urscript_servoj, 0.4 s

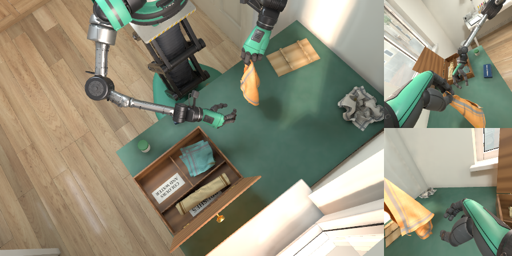R joints 52 47 -69 91 101 -23 23, 529 -37 956, -14 80 -58, 98 18 2, 30, tips 15 24 125, 24 69 125, 6 70 125, -10 40 66, -21 39 59. L joints 54 24 -20 101 72 -99 -23, 486 93 1158, 4 -10 -99, -34 93 -11, 0, tips 14 -43 123, 24 -52 124, 6 -54 125, -10 -43 56, -22 -42 51. Torso joints 334. Base. Camera 951 -352 2203, -34 11 -93, 59 80 -12
servoj([0.9050, 0.8167, -1.2028, 1.5956, 1.7546, -0.4006, 0.4090]) # right
rq_move(174) # right
set_thumb([0.015, 0.024, 0.125]) # right
set_index([0.024, 0.069, 0.125]) # right
set_middle([0.006, 0.070, 0.125]) # right
set_ring([-0.010, 0.040, 0.066]) # right
set_little([-0.021, 0.039, 0.059]) # right
servoj([0.9388, 0.4193, -0.3454, 1.7659, 1.2623, -1.7352, -0.3980]) # left
rq_move(255) # left
set_thumb([0.014, -0.043, 0.123]) # left
set_index([0.024, -0.052, 0.124]) # left
set_middle([0.006, -0.054, 0.125]) # left
set_ring([-0.010, -0.043, 0.056]) # left
set_little([-0.022, -0.042, 0.051]) # left
set_torso([0.334])
set_base([0.000, 0.000, 0.0000])

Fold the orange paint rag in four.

set_index([0.023, 0.069, 0.125]) # right
set_thumb([0.017, -0.058, 0.117]) # left
set_index([0.022, -0.044, 0.121]) # left
set_middle([0.005, -0.046, 0.121]) # left
set_ring([-0.010, -0.044, 0.056]) # left
set_little([-0.021, -0.041, 0.051]) # left
